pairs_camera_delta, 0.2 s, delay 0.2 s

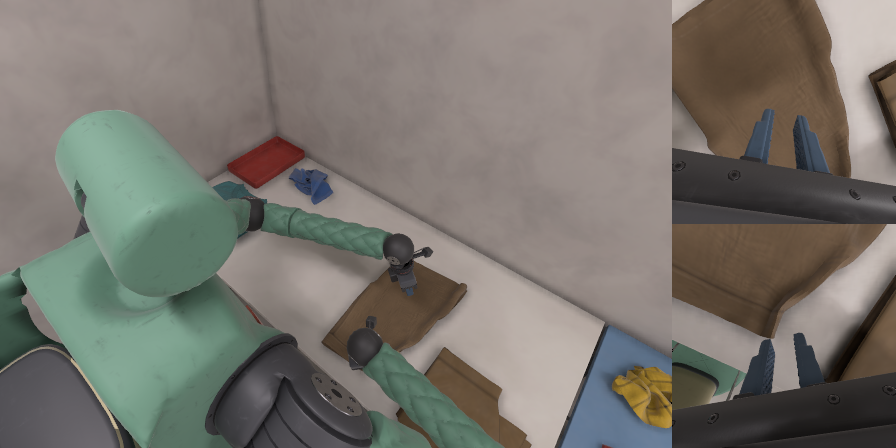R 110 402 1047, 20 52 83, 98 -19 -11, 23. L 231 205 1168, 28 65 71, 14 71 -70, 23. Base. Camera 1124, 0 -68 -73

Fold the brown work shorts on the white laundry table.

R: position x=-5 y=-3 z=+2 rotation rx=-0.4 ry=-10.2 rz=-10.2 grip=+6 | L: position x=-85 y=+22 z=-17 rotation rx=+3.5 ry=+8.4 rz=+10.2 grip=+6 | base forward=+0 left=+0 turn_left=+0.0
